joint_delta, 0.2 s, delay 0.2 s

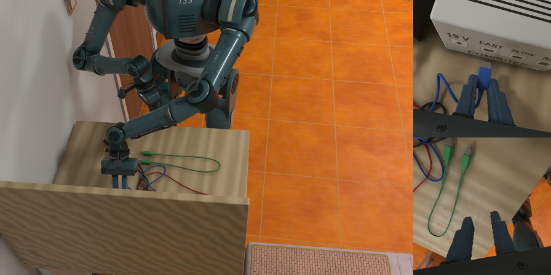R joints 33 21 -65 124 -141 99 114, 298 5 946, 10 25 -96, -56 -79 -26, 25. L joints 68 0 -105 57 -138 66 97, 588 17 865, 52 19 -84, 34 -94 0, 16. Torso joints 507. Base. Camera 1220 656 2162, -57 -28 -77, -42 91 -2

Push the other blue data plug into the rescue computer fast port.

L498485505446514479463484
